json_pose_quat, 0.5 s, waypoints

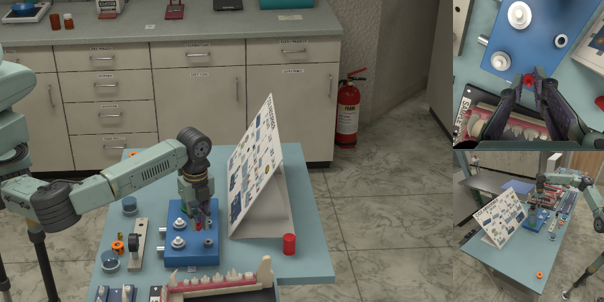R 720 175 112, -1 0 -100, 53 85 -1, 17. Base. Camera 1444 -910 1090, -43 75 -50, 87 49 -3
{"arm": {"position": [0.720, 0.175, 0.112], "rotation": [0.007, -0.277, -0.961, 0.002], "gripper": 0.017}, "base": [0.000, 0.000, 0.000]}

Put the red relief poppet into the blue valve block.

{"arm": {"position": [0.744, 0.179, 0.093], "rotation": [0.001, -0.277, -0.961, 0.000], "gripper": 0.015}}
